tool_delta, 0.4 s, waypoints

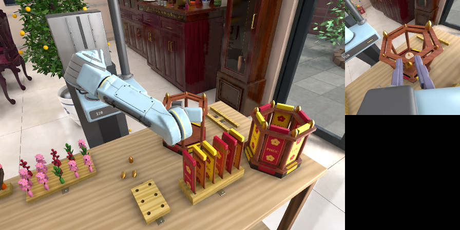R 6 398 609, 9 35 93, 100 -1 -9, 24. Camera 615, -2 57 82, 100 4 0

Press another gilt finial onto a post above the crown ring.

R487466466502485499507
